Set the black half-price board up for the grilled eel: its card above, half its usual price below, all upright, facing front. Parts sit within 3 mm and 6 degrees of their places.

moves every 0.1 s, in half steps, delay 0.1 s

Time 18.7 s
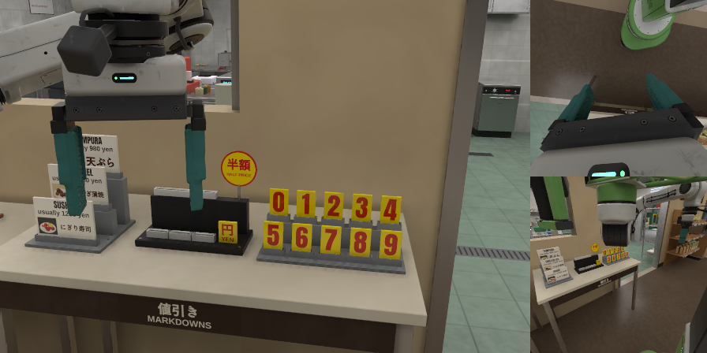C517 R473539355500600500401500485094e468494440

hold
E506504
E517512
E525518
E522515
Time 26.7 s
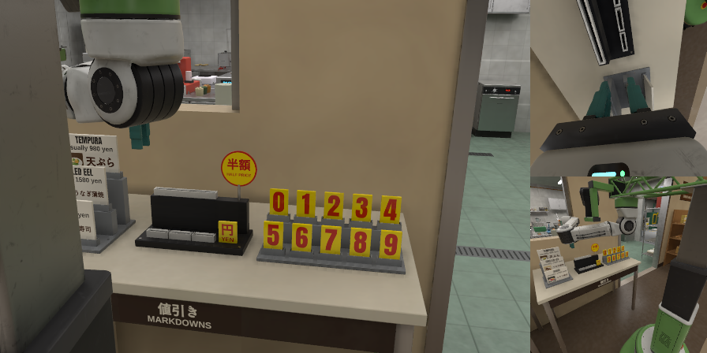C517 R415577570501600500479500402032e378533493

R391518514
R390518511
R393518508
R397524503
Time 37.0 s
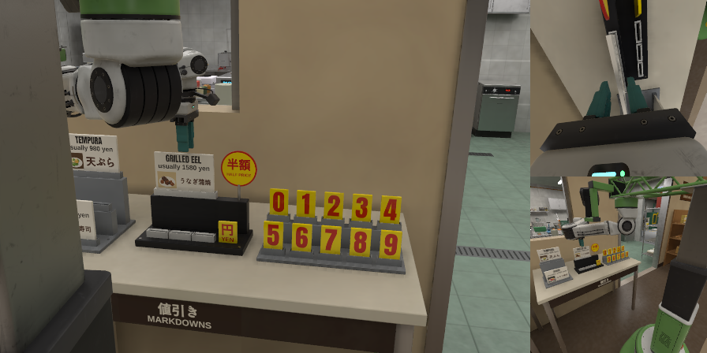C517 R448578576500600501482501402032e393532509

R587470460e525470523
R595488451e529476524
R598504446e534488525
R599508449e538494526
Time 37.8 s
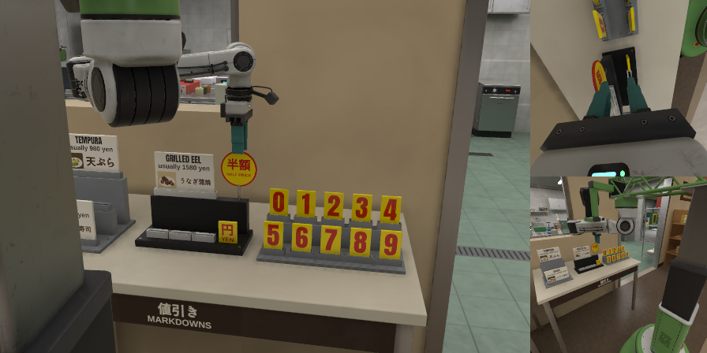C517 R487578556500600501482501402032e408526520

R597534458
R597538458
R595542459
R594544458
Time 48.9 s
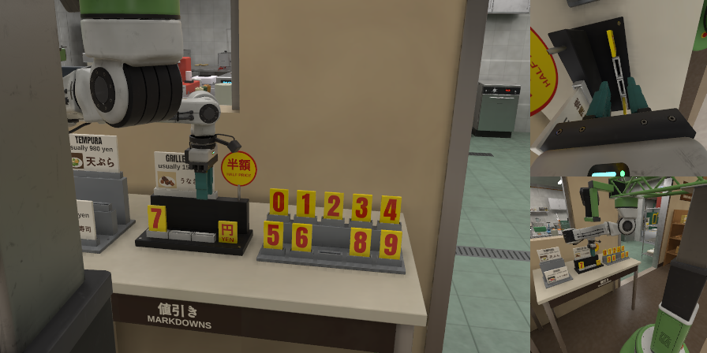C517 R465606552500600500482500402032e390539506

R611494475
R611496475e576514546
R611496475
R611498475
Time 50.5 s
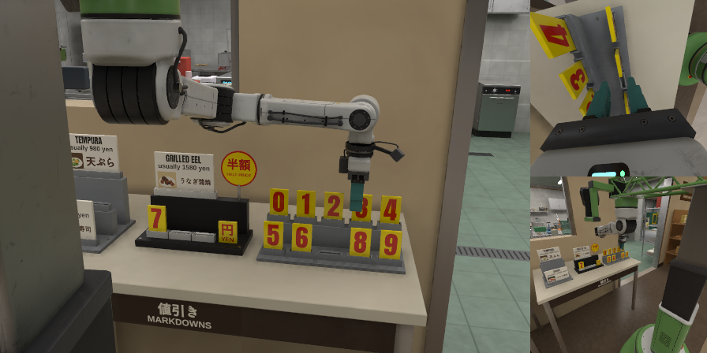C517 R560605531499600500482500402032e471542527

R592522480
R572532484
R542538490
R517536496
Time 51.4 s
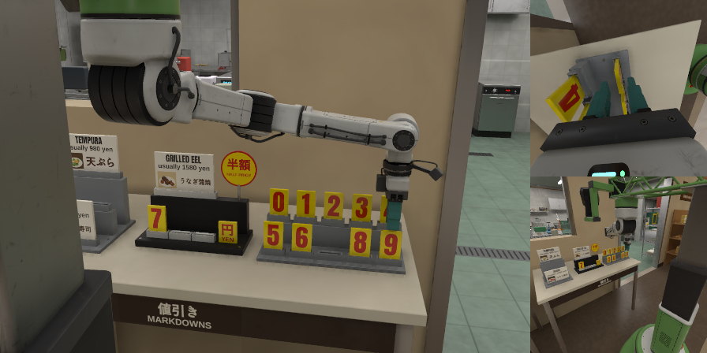C517 R579615527500600500482500402032e494545518

R500534500
R500546500
R500546500
R500536500
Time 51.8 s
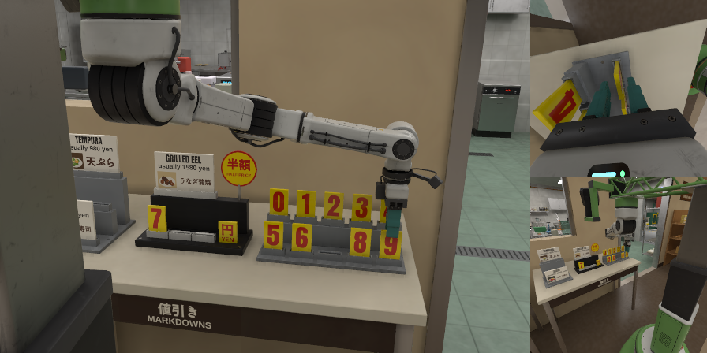C517 R579621527500600500482500402032e495548517

R498524499e501520493
R499510502
R500504500
hold
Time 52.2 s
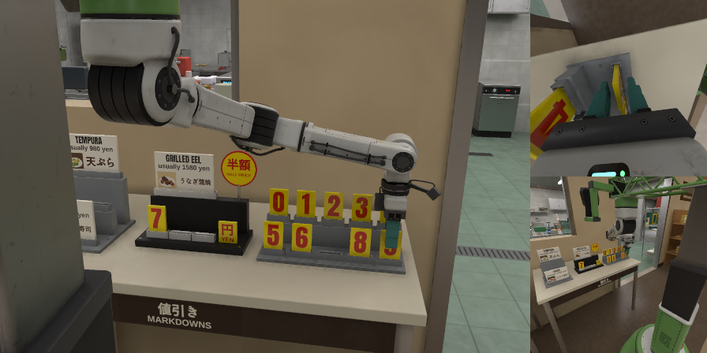C517 R579627527500600500482500402032e495551515

R500498500500500500468
hold
hold
hold
hold
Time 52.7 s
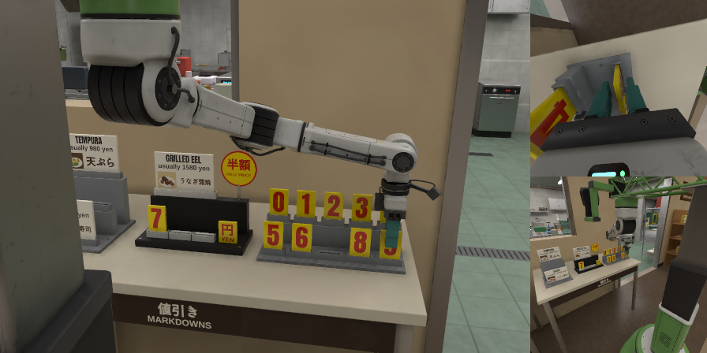C517 R579626527500600500482500402024e495551515

hold
hold
hold
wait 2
R498480499
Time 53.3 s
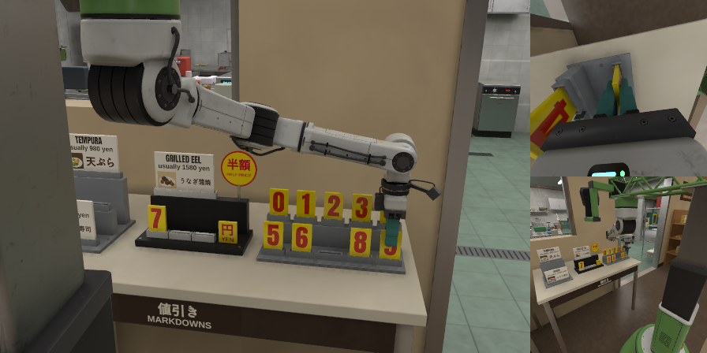C517 R579626527500600500482500402011e495551515

R500460500
R501444506
R498440512
R489444530
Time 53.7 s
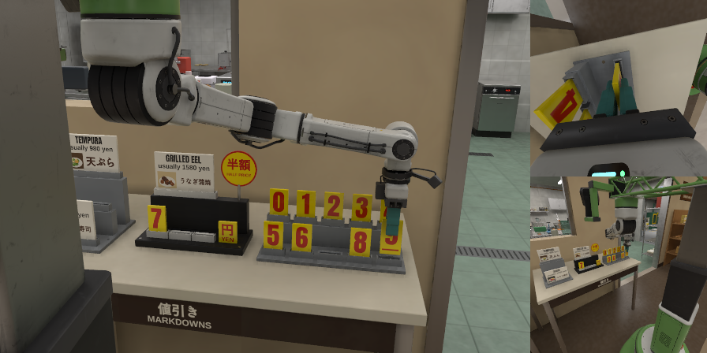C517 R579618528500600500482500402011e494548517

R474456544
R446468547
R420476541
R401482533
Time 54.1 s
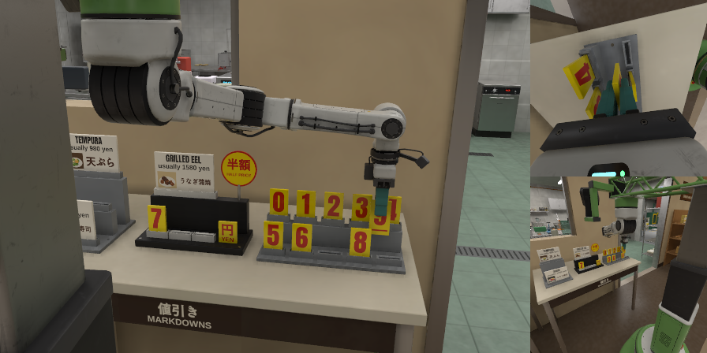C517 R571609536500600500482500402011e488543521

R394486525
R394488522e393504521
R394490519e396506513
R394492516
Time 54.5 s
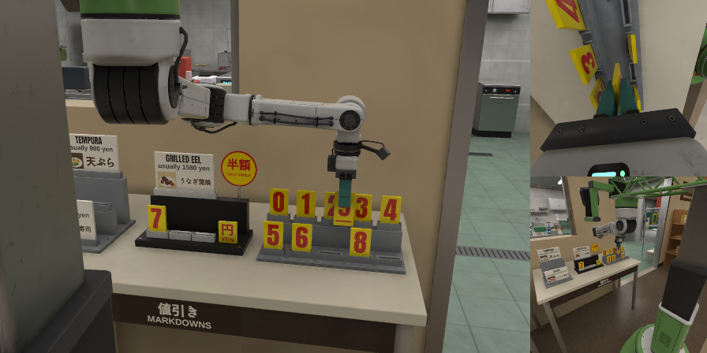C517 R549606542500600500482500402011e466542528

R394492516
R394492516
R394492516
R394492516
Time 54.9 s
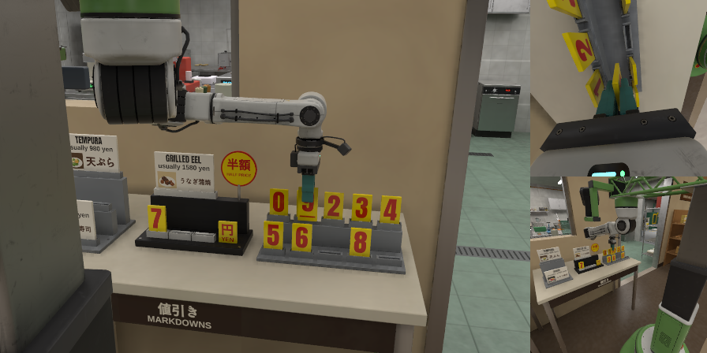C517 R523604545500600500482500402011e439542528

R392494515e401500479
R392496515
R392496515
R394494516
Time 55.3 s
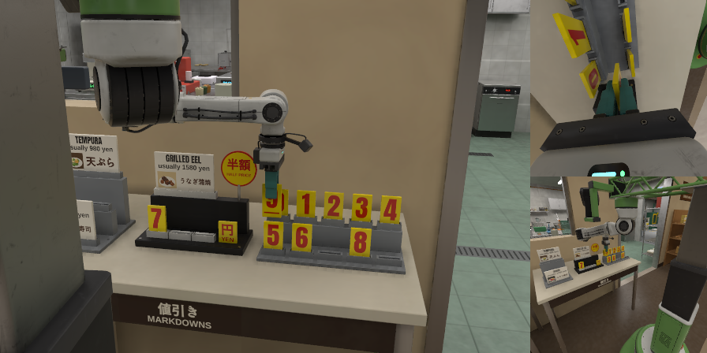C517 R503604548500600500482500402011e423542524

R394496516
R392500515
R392502515e423496452
R392504515e428500449
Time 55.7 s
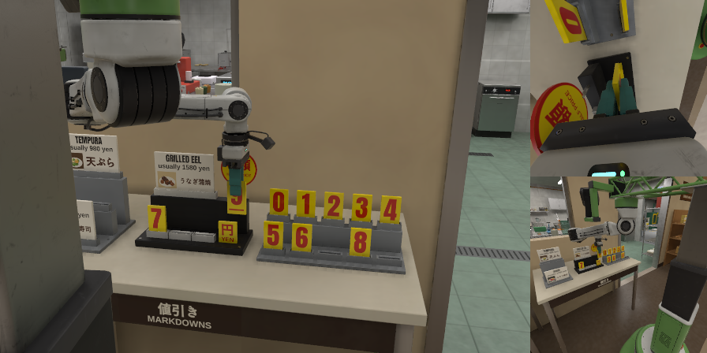C517 R480603552500600500482500402011e404539516

R394506516e434498448
R394510516e441500449
R398516514e448498453
R410528512e457508455
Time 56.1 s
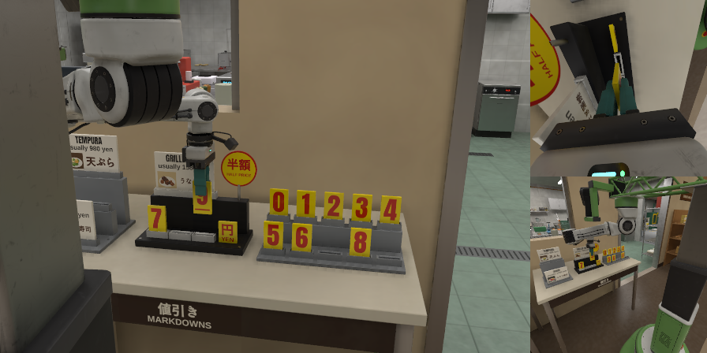C517 R457605555500600500482500402011e390539505

R427538510e471510466
R457540509e487518479
R482536503e498518490
R497522500
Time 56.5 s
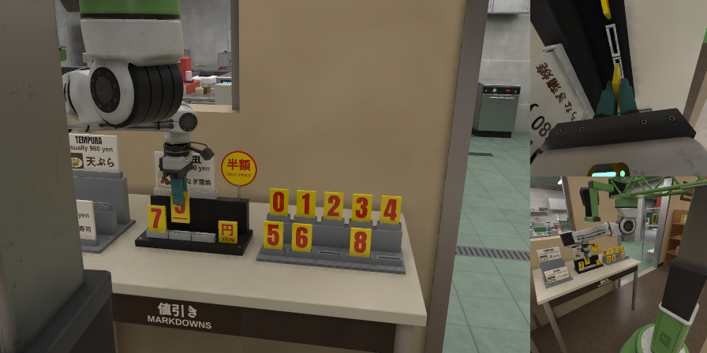C517 R444613557500600500482500402011e384541498

hold
hold
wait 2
R500510500
R500520500
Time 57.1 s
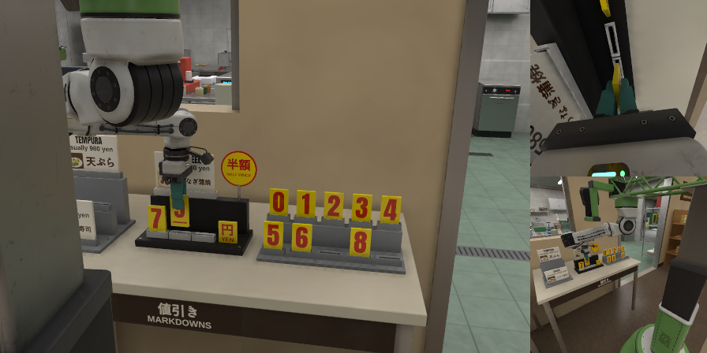C517 R444615557500600500482500402011e384543497

R500524500
R500522500
R501522498
R501522498
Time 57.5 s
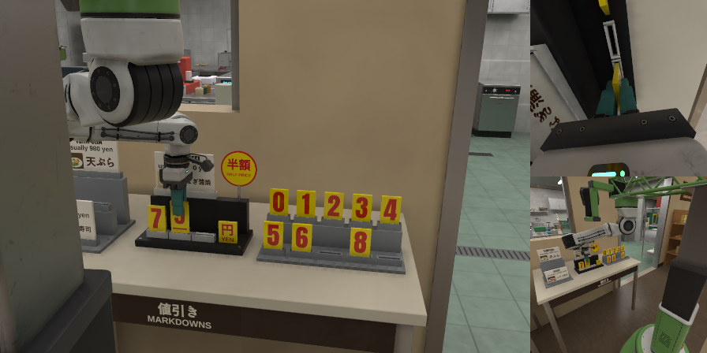C517 R444620557500600500482500402011e385545497

R500518500
R500514500
R500508500
hold
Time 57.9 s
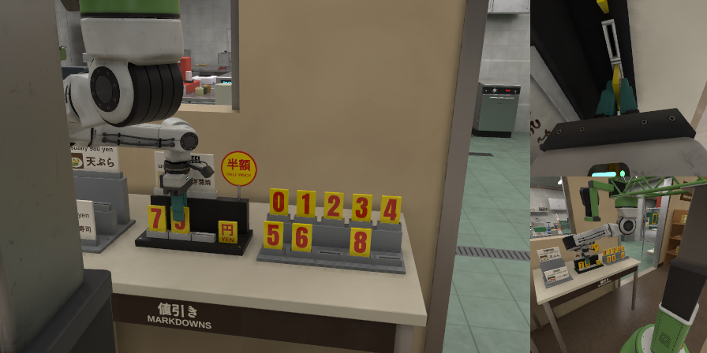C517 R444624557500600500482500402011e385548497

hold
R500500500501500498521
hold
hold
hold
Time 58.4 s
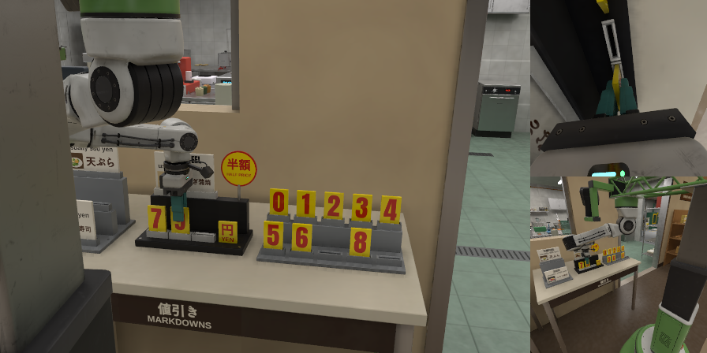C517 R444624557500600500482500402011e385548497

hold
hold
hold
hold
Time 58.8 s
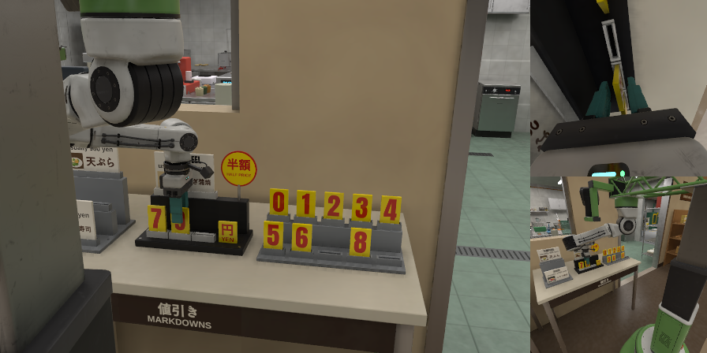C517 R444624557500600500482500402032e385548497

hold
hold
R500480500
R501456498
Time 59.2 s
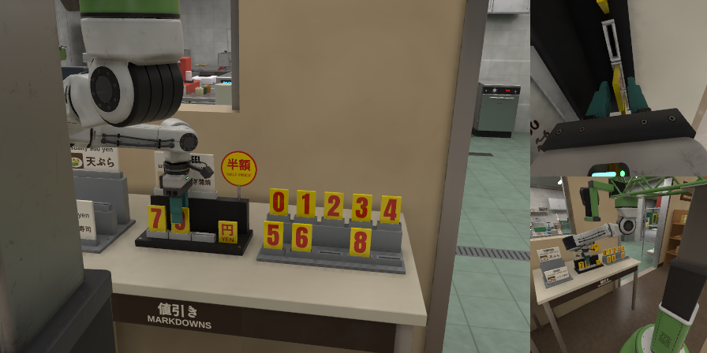C517 R444624557500600500482500402032e385547497

R505432497
R517420496
R539418493e508462522
R564424491e523470535
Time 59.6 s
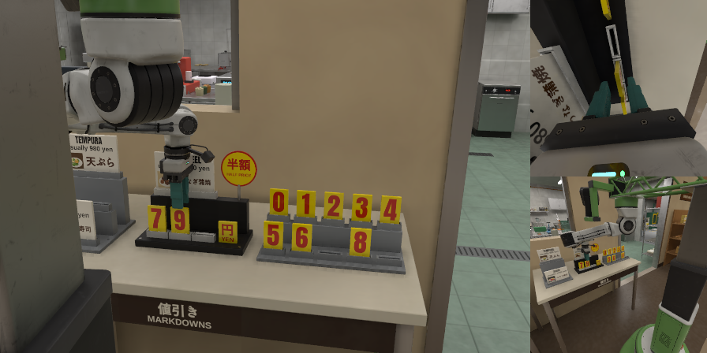C517 R446611557500600501482501402032e383541498

R583436488e537478543
R591446487
R597456489
R600462491
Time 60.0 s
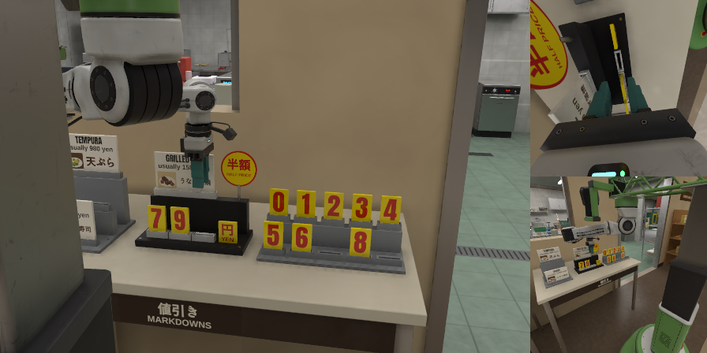C517 R462597554500600501482501402032e390535506

R602466493
R602472498
R606478504
R605484511
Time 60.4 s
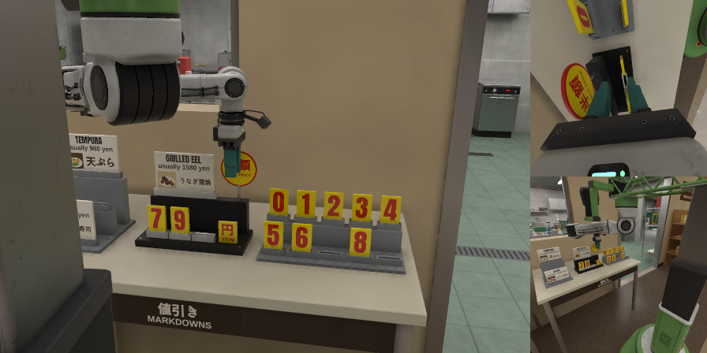C517 R483590553500600500482500402032e404531517

R600496520
R591512531500500500500
R570532529
R546546522
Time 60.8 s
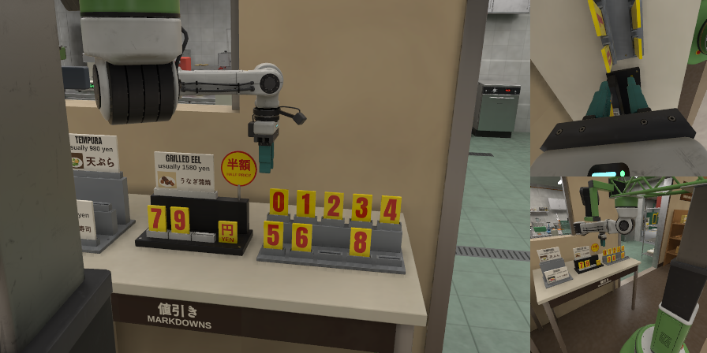C517 R504589557500600500482500402032e424530526

R521548512e526532503
R508540506e511532499
R500524500e501516498
Re498504499
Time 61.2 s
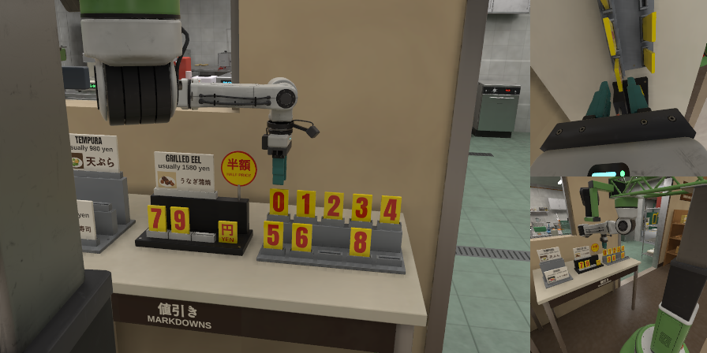C517 R511599560500600500482500402032e431536528

R498500499500500500500
hold
R500502500
R498516499
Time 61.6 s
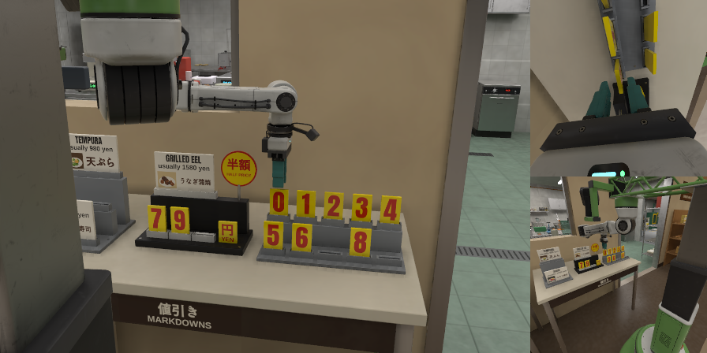C517 R511600560500600500482500402032e431536528

R498532499
R497544500
R500544500
R500536500
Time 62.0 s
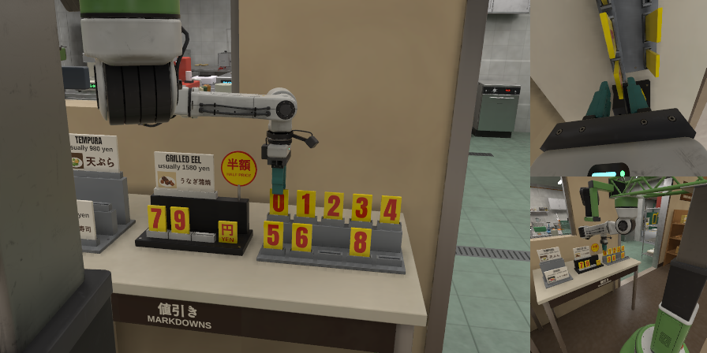C517 R510606561500600500482500402032e431539527

R500522500
R500510500
hold
R500500500
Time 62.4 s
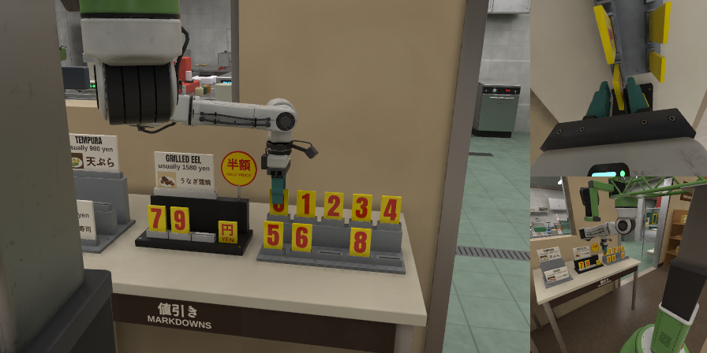C517 R510611561500600500482500402032e432542527

R500500497500500500468
hold
R500498500
hold
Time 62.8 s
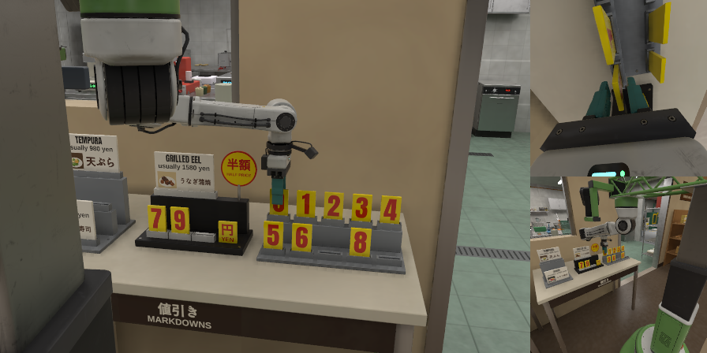C517 R510612560500600500482500402032e432542526

hold
hold
hold
hold
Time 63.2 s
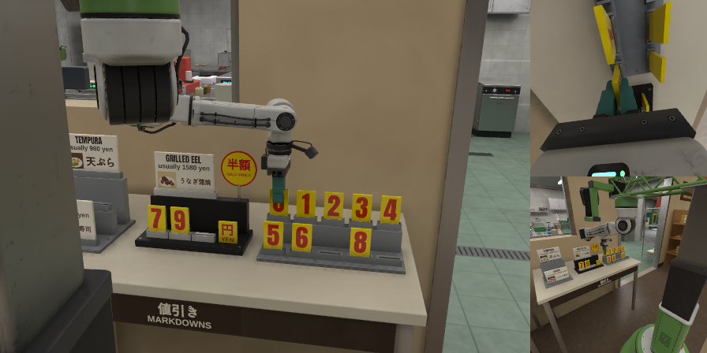C517 R510611561500600500482500402011e432542527

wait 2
R500482500
R498460499
R497438497
R490426497
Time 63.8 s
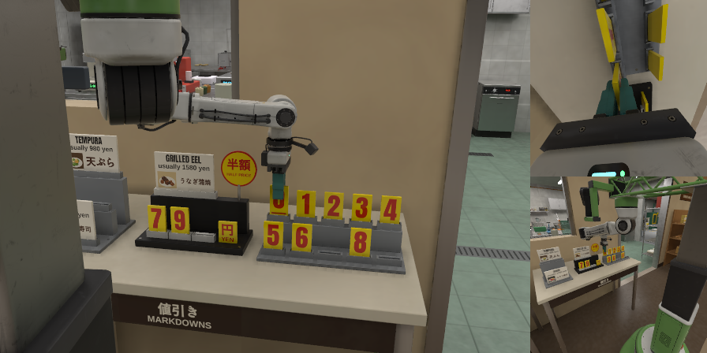C517 R510608560500600500482500402011e431540527

R470428489
R448436481
R424454479e424486476
R408472479e411494466
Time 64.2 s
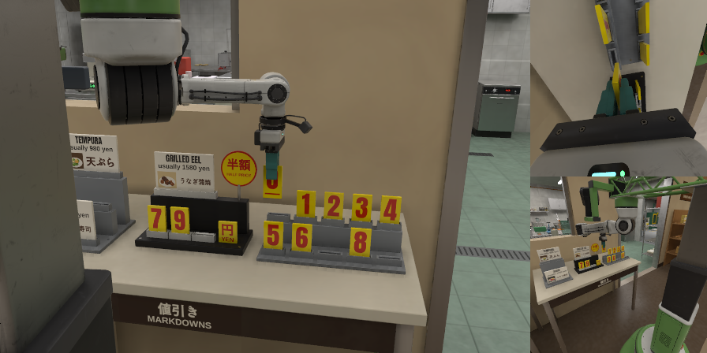C517 R504593558500600500482500402011e424532526

R397492483
R395504489
R397520493
R400532496
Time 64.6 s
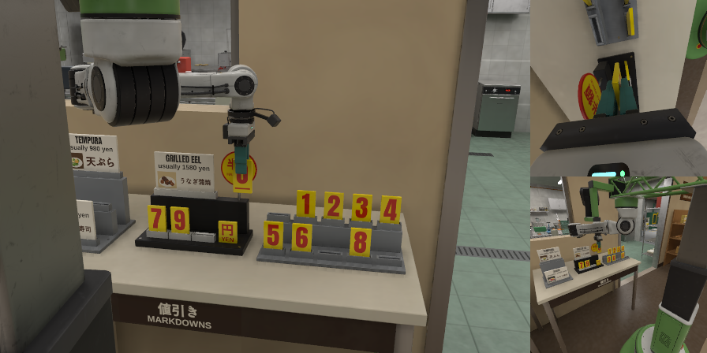C517 R483590555500600500482500402011e405531518

R410548499
R423562499
R446576500
R467580499e486548476
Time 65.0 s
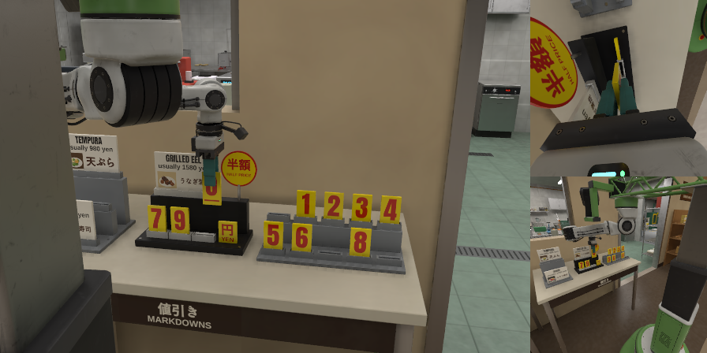C517 R464600554500600500482500402011e392536508

R486566499
R496544499
R499522502
hold
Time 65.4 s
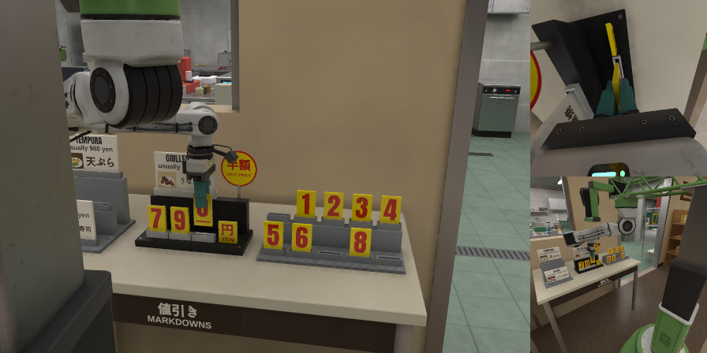C517 R460614554500600500482500402011e391544504

hold
hold
hold
R501508498
R501518498
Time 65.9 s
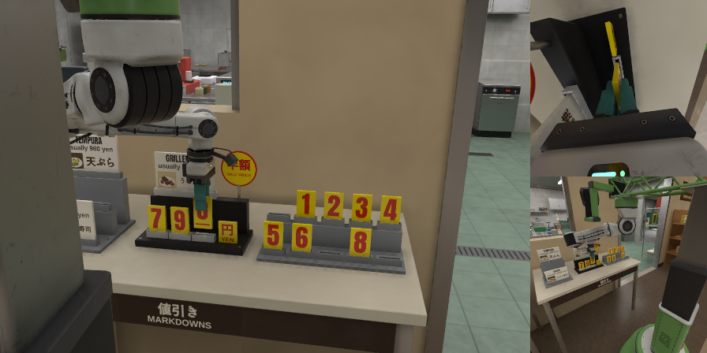C517 R460615554500600500482500402011e391544504

R501524498
R500524500
R500522500
R500520500
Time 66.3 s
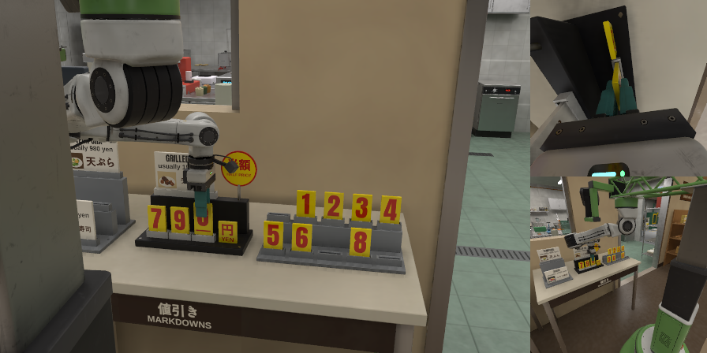C517 R460620554500600500482500402011e392547504

R500518500
R500514500
R500508500
hold
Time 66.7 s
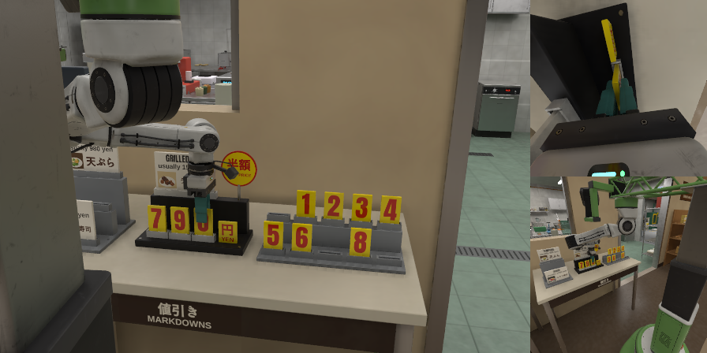C517 R460624554500600500482500402011e392549504

hold
R498500499500500500521
hold
hold
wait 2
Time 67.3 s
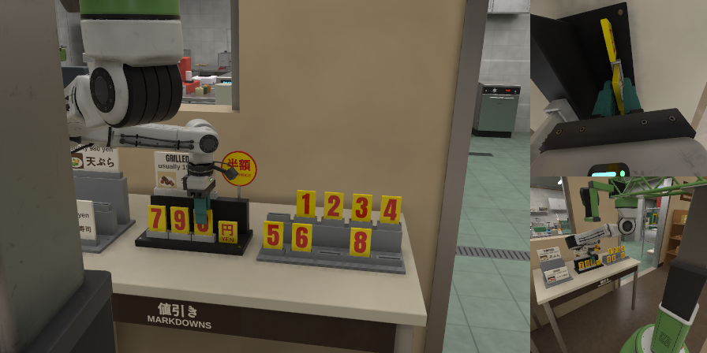C517 R460624554500600500482500402024e392549504

hold
hold
hold
hold
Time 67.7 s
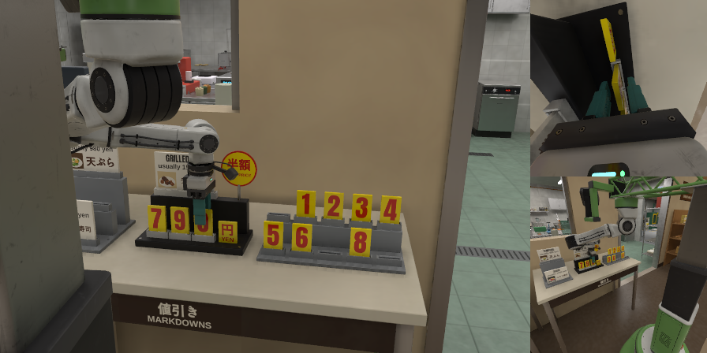C517 R460624554500600500482500402032e392549504

hold
R500480500
R500458500
R501434498
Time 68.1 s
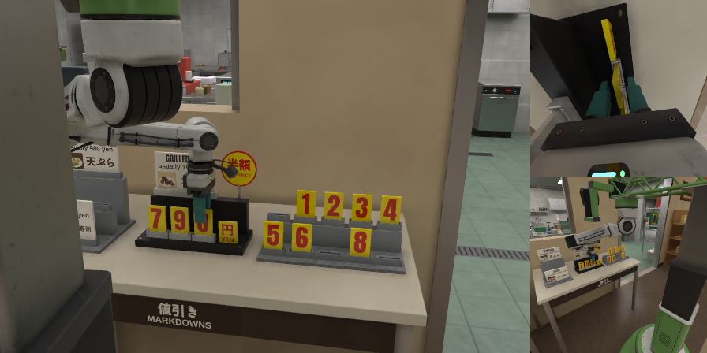C517 R460621554500600500482500402032e392548504

R501418493e487464500
R497406485e483458496
R496404473500500500528
R495406462
